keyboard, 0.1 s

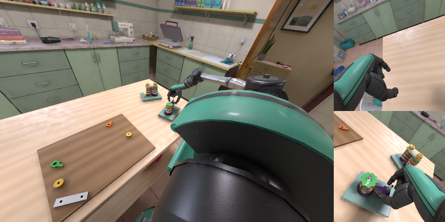R 89 410 609, -9 98 -19, -89 0 46, 18, tips 15 24 125, 15 70 125, 7 44 73, -10 41 64, -22 40 59. L -575 294 -112, 12 97 22, 87 0 -49, 31, tips 15 -15 124, 15 -79 125, 6 -44 74, -10 -40 66, -21 -39 60. Base. Head -61 36. Camera 1294, 8 63 77, 99 -12 0

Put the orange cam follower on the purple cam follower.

R> r13 x1 little 1 -1 1
